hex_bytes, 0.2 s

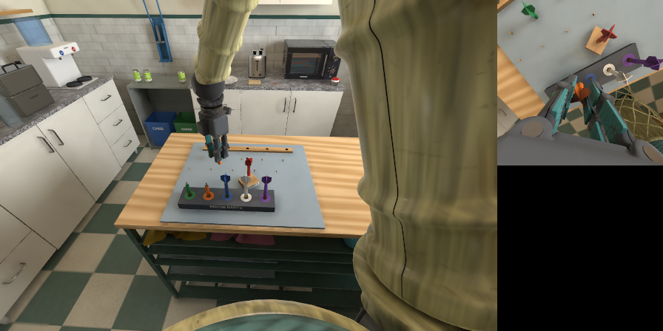R -104 418 547, 1 100 0, 68 -1 -74, 23. Base. Head -23 41. Camera 636, 0 66 75, 100 0 0

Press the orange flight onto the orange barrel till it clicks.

6337DE86C7FF7F1803FED800800800800800
